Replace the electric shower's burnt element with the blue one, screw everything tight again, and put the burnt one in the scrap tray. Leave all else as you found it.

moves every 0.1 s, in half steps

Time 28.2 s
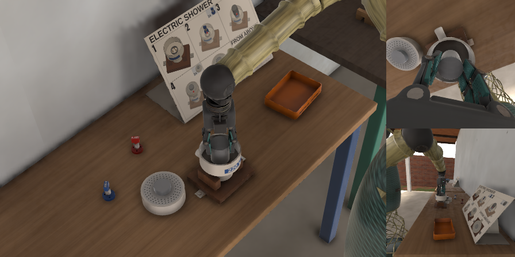C548 R502809510500600501599500517050e595723581

R498502499500398500500e499538516
R498502499500398500500
R498502499500398500500e498534513
R498502499500400500500e497538512
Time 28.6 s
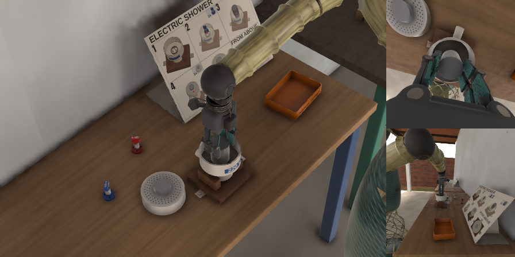C548 R502808510500600500558500581050e595731584

R498502499500400500500e496534509
R499502497500398500500e496532509
R498502499500398500500
R498502499501398498500e496526507
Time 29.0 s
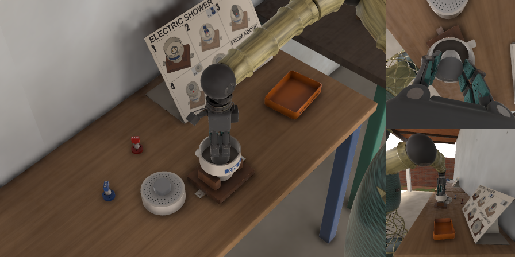C548 R502808510500600500485500599050e595737586

R498502499501400498500e496530507
R498502499500416500500e494540508
R498502499502454501500
hold
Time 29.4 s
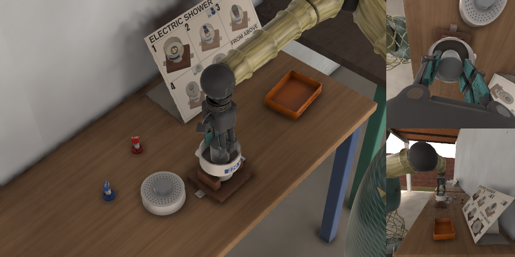C548 R502808510500600500440500580050e594744588

hold
R500500500500500500500
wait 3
R498500499500500500513
hold
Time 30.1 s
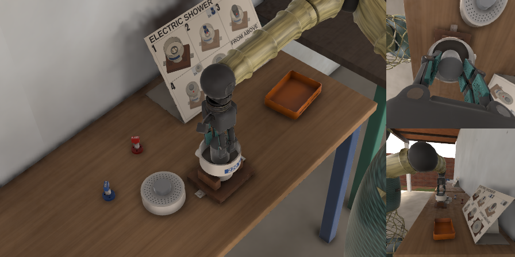C548 R502808510500600500440500580050e594744588

R498502499
hold
hold
hold
hold
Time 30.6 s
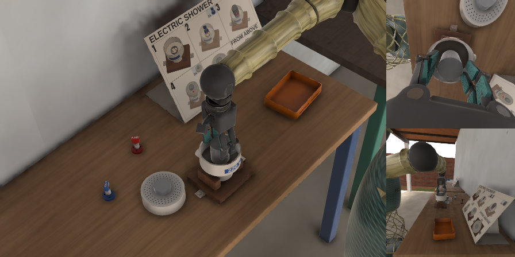C548 R501809510500600500440500580063e594744588

R500500500502518501500e500500500
R500500500502544501500
R501500498500570500500e501484496
R499498497500588500500
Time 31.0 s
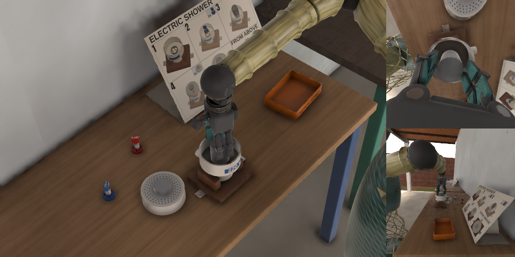C548 R502809510500600500476500597063e594742587

R498500499500598500500e501480496
R500498500499600502500
R500500500499600502500e503478495
R500500500500602500500
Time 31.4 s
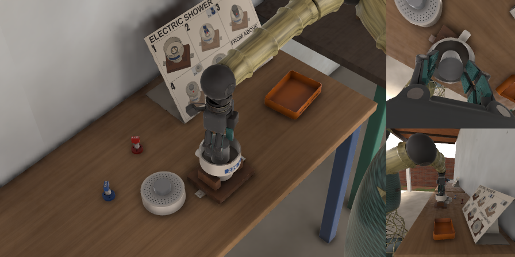C548 R502809510500600500550500587063e595736586

R498500499500602500500e501472491
R498498499500600500500
R500498500500600500500e504470491
R502500501499602502500
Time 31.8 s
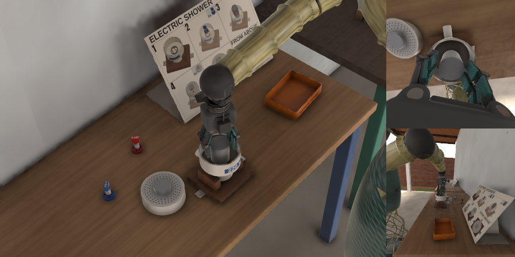C548 R501809510500600500596500527063e595730583

R500500500499600502500e504472491
R500498500500600500500
R500498500498602499500e501464484
R501498498500604500500e503466485
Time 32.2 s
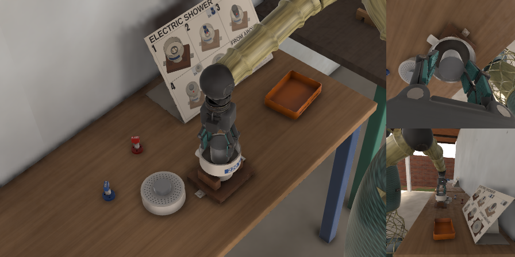C548 R501809510500600500587500451063e595722580

R501500498500604500500
R498500499499604502500e502460479
R500498500500606500500e502462479
R502498501500606500500
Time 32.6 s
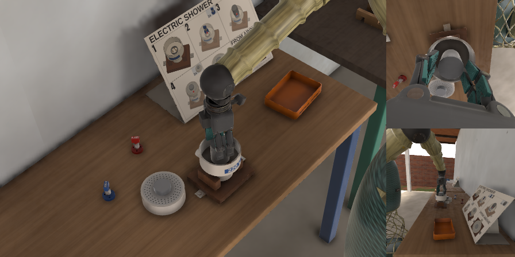C548 R502809510500600500525500403063e596713576

R500498500500606500500e501456474
R499498497500606500500
R500500500499606502500e500454468
R500498500499606502500
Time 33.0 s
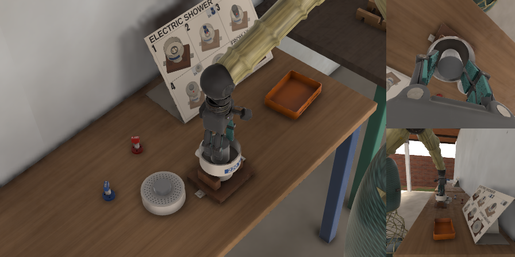C548 R502809510500600500446500416063e596703569

R501500498498606499500e497452462
R499498497500606500500e496454459
R498500499500606500500
R500498500500604500500e495446446
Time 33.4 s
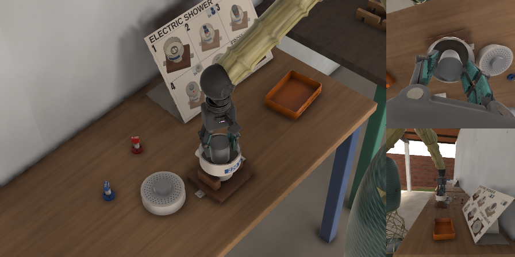C548 R502809510500600500402500481063e595692559

R500498500500604500500
R500498500499606502500e494446438
R501498498499606502500
R501498498500606500500e490450426
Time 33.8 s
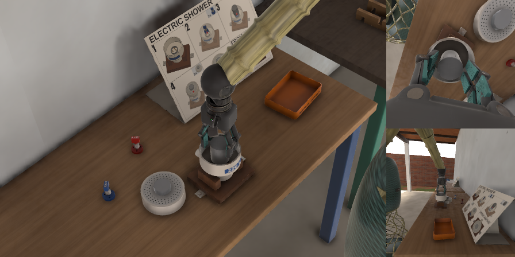C548 R502809510500600500419500558063e593679545

R500498500500598500500
R499500502500560500500
R500500500500520500500
R500500500
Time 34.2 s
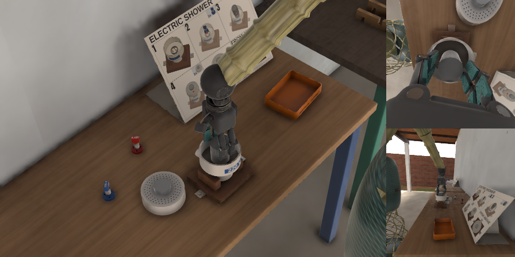C548 R502809510500600500446500584063e591673534

hold
hold
hold
R500500500500500500460
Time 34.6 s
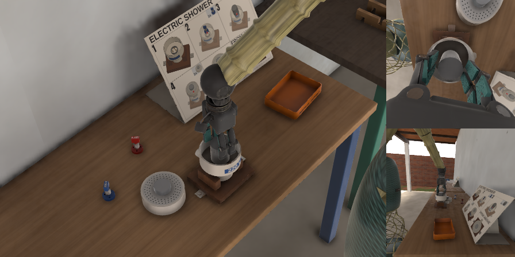C548 R502809510500600500446500584063e591673534

R500500500500500500460
R501500498500500500460e498494489
R500500500500500500490
R500500500500500500490
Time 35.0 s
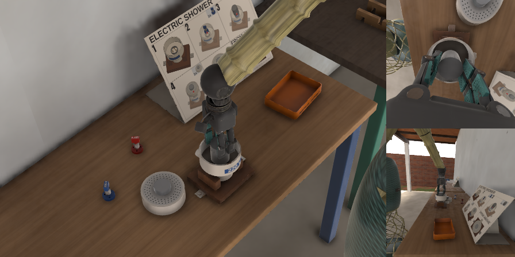C548 R502809510500600500446500584050e591673533

R500500500500500500490e497494486
R500500500500484500500e495488475
R500500500500458500500e498496492
R500500500500432500500
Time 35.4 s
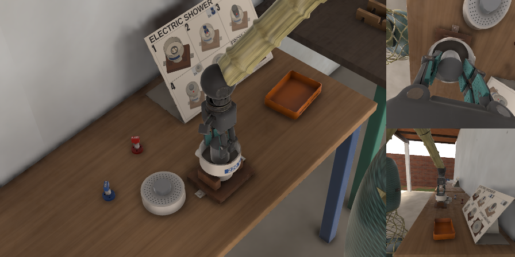C548 R502809510500600500429500570050e591671530

R500500500500410500500e511534566
R500500500500398500500e514548582
R500500500500394500500e515554585
R500500500500394500500
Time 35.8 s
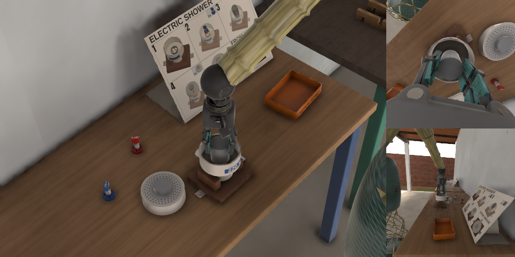C548 R502808510500600501400500500050e593680545

R498500499498394499500e509558576
R497500501498394499500
R497500501498394499500e507560565
R497500501500394500500e506562559
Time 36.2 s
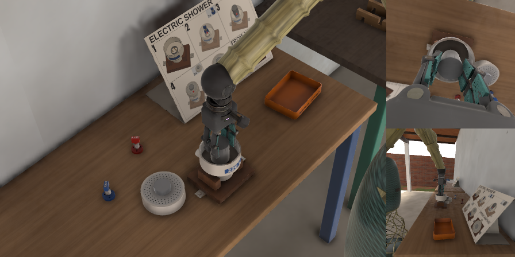C548 R502808510500600500431500428050e595692560

R497500501500394500500
R497500501500394500500e501554544
R496500499500394500500e500556543
R496500499501394498500e497554537
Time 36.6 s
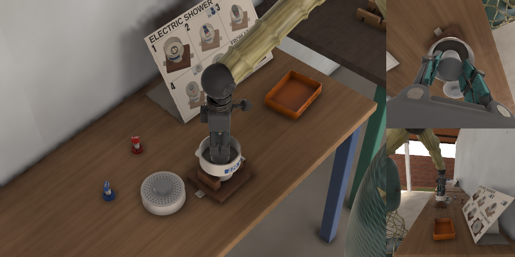C548 R502808510500600500505500400050e596704570

R497500498500394500500
R497500498500394500500e498546528
R497500498502394501500e496548527
R497500498500394500500
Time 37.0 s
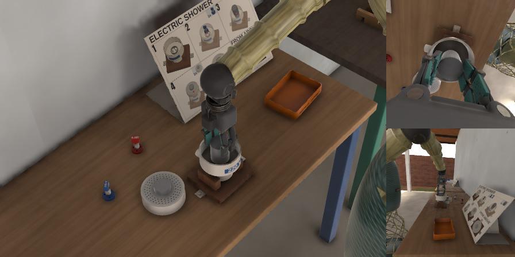C548 R502808510501600500576499435050e596714577

R497500498500394500500e497542522
R497500498499396502500
R498502496499398502500e499540519
R498502496500398500500e498542518
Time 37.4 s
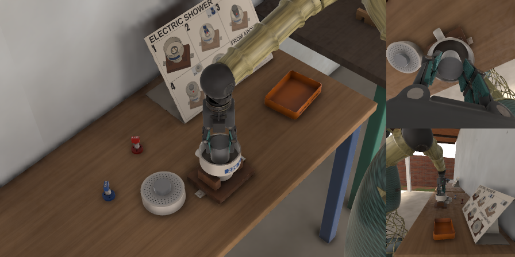C548 R502808510500600501600500499050e595722581

R498502496500398500500
R498502496500398500500e497536515
R498502496500398500500
R499502497498400499500e497536512
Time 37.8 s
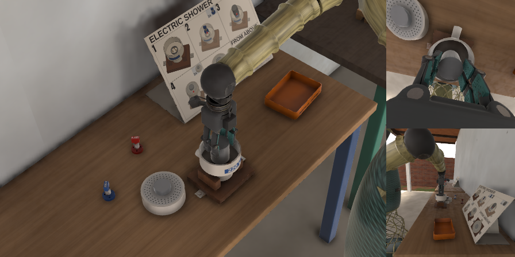C548 R502808510500600501564500576050e595730584

R499502497498400499500e497540512
R499502497500398500500
R499502497501398498500e496528507
R499502497501400498500e494534508
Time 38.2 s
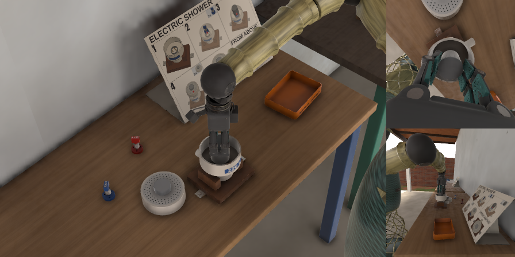C548 R502808510500600500493500600050e595737586

R499498497501400498500
R499496497501402498500e494530506
R498496499500436500500e496534507
R498496499500478500500
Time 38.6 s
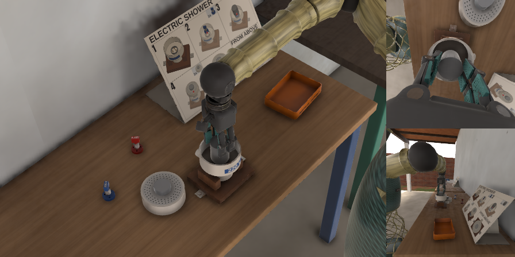C548 R501807510500600499440500580049e594744588

hold
hold
hold
hold
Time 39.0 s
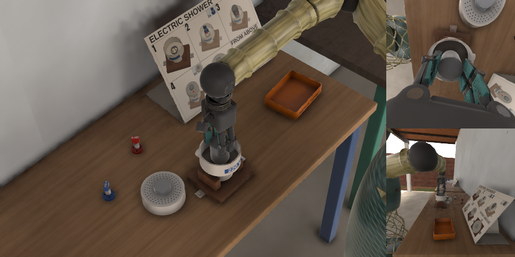C548 R501807510500600500440500580050e594744588

R500492500
R501482498500504500500
R501468498500514500500e502486497
R499458497500524500500e503476495
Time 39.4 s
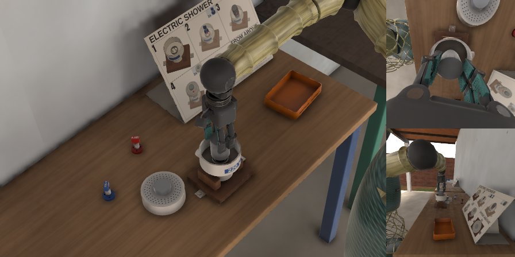C548 R502802510500600500446500584050e595742587

R497448493500534500500e500466490
R494444484500544500500e494458484
R485454465500550500500e477454473
R475468447500554500500e461458464
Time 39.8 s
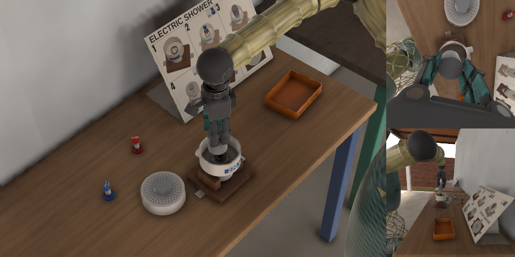C548 R499791505500600500478500598050e593733584

R468490433500554500500e446470459
R465510423500554500500e438476453
R466534429500556500500e438488456
R472554438499556502500
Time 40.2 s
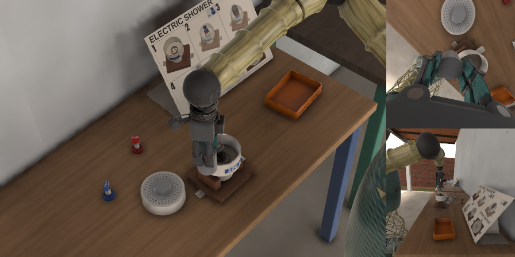C548 R492796489501600501521499598049e580727574

R479576449499554502500
R482588459499554502500e455520474
R481594463499554502500e457530478
R484594467499554502500e458528476
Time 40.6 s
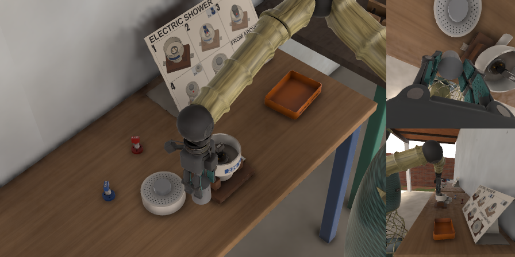C548 R488815480501600500559499581049e569731567

R489584473499548502500e465526481
R492570480499540502500e473524486
R495552489499530502500e481520489
R498534496500518500500e491514496
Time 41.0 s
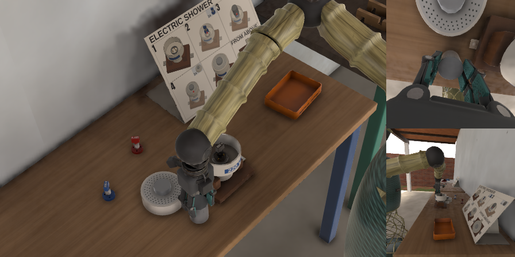C548 R486829476500600500579500562049e562736563

R501516498500508500500
R501506498
R500504500
R500504500500500500500
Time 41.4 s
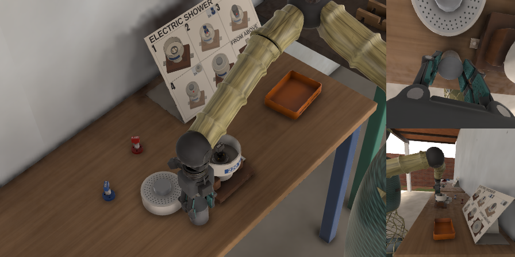C548 R486830476500600500580500560050e562736563

hold
hold
R500500500
hold
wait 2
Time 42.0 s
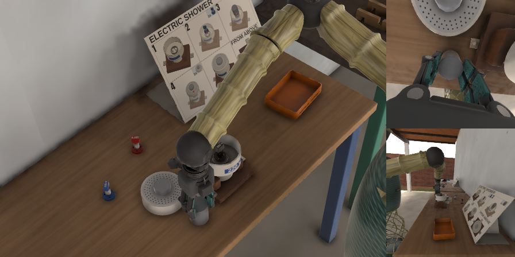C548 R486830476500600500580500560049e562736563

R500500500500500500514
R500502500
R500504500
hold
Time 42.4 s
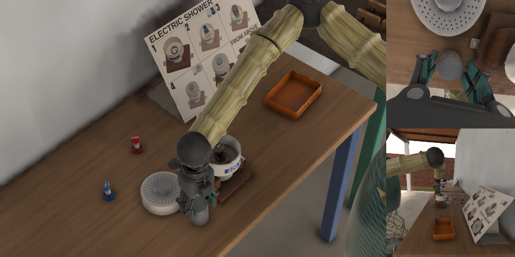C548 R486831476500600500580500560064e562736563

hold
hold
R500496500
R500488500
R502474501501502503500
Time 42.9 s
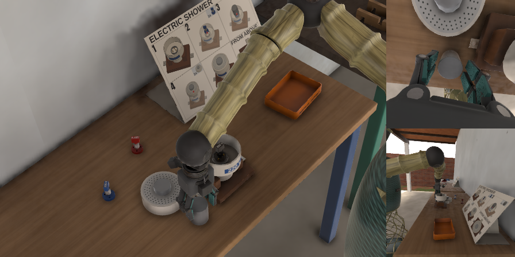C548 R486829476500600500580500560064e562736563

R502456504500506510500e524474511
R503434509498508521500e543462522
R505416518500512532500e563442528
R511410527501516537500e575438532
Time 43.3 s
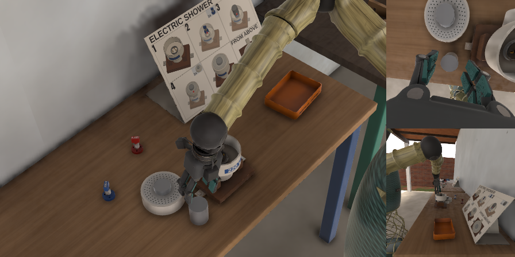C548 R487814479481598501583515553064e571727567

R519422540499516533500e585448538
R525442560498516521500e586466541
R535466580497516501500e577490543
R541488589496516481500e564504538
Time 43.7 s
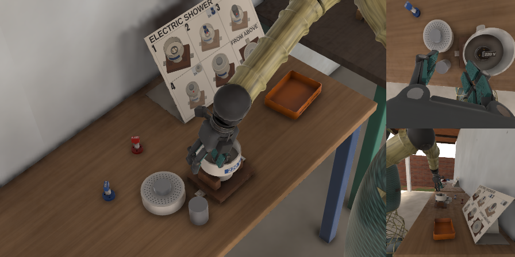C548 R494803494472596503587524542064e589719576

R541504589495518465500e541512528
R537516578494516459500e521518522
R528526558494514467500e507520514
R518530534496512478500e497520508
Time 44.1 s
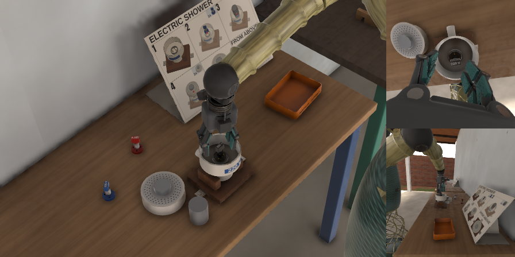C548 R501806509496600500595504531064e596722581

R509526516499508487500
R504518505501504496500
R500508500501502498500
hold
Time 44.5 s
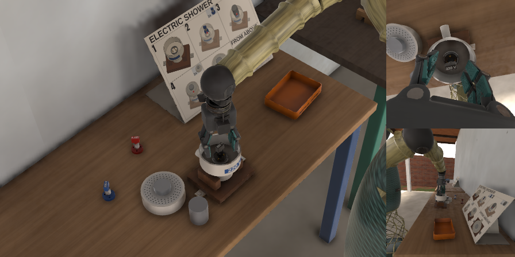C548 R502810510500600500596500528064e595724581

hold
hold
hold
R500500500500510500472
R500500500500524500500
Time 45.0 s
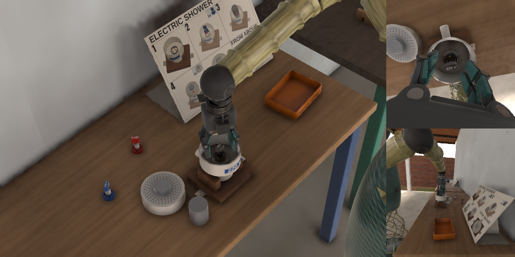C548 R502810510500600500597500525058e595724581

R498500499500542500500e501488496
R498498499500560500500
R500500500500578500500e501476488
R501500498500586500500
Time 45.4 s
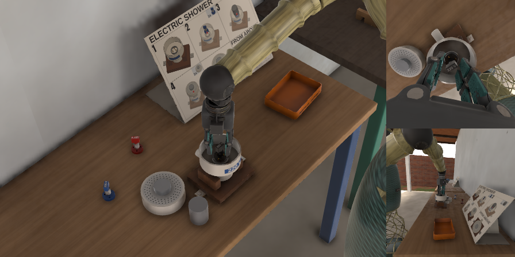C548 R501810510500600500598500481036e595720579

R501500498500580500500e501468484
R498498499500568500500
R500498500500550500500e501482491
R500498500500530500500
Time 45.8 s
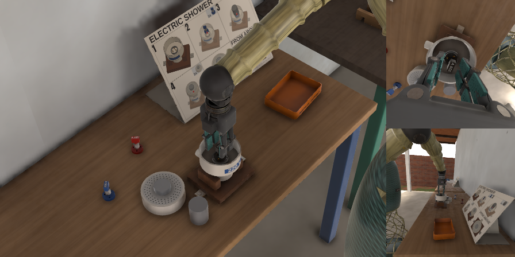C548 R501809510500600500576500435036e595714576

R500500500500514500500
hold
hold
hold
R500500500500500500465
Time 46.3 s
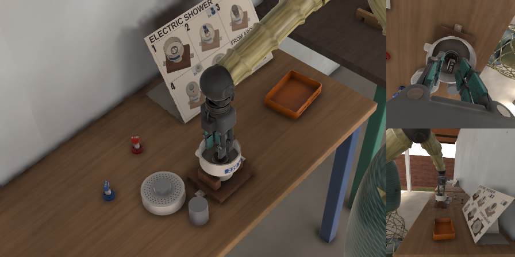C548 R501810510500600500572500430036e595713576

hold
hold
hold
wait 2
R500498500
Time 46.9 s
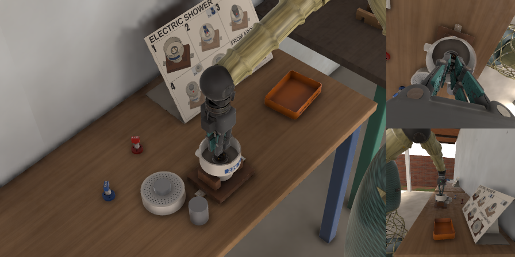C548 R501810510500600500572500430011e595713576

R500492500
R501482498
R502468501501500503500
R504456505e523482501
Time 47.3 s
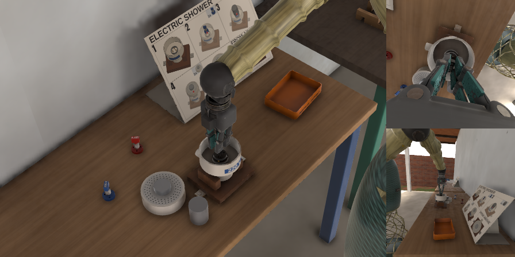C548 R502806510500600500572500430011e597711575

R513452516503498509500e542482509
R522458532507496519500e568478517
R539470553511494529500e600480527
R551482571519492537500e625488534
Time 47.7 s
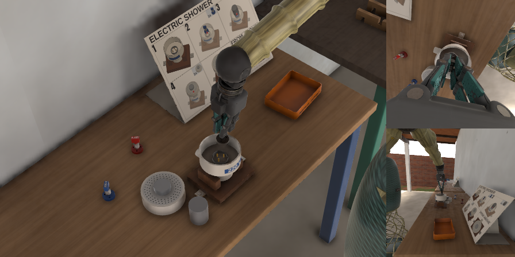C548 R506797518486599505572514432011e612707579

R560490582521490536500e633500535
R564496584523490530500e631508531
R565498585521492519500e620518526
R566500588519494508500e612520520
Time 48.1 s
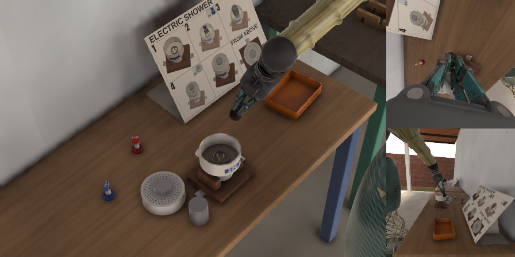C548 R520796536463591518571541442011e640709586

R566500588517494500500e599522514
R566500588514494493500e594524511
R567500586514494490500e592526507
R566500588512494489500e590528503
